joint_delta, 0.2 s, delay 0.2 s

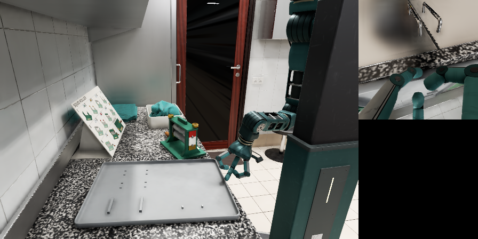R joints -111 -13 113 -19 -101 -31, 2 295 856, -22 51 -83, -75 46 48, 10, tips 0 0 152, 17 10 113, -17 10 112. Torso joints 777. Base. Camera -686 632 1358, 92 -19 -33, -20 -98 1

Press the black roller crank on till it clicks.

R520538466499502479499t500500501i500500500m500500501 B500500500
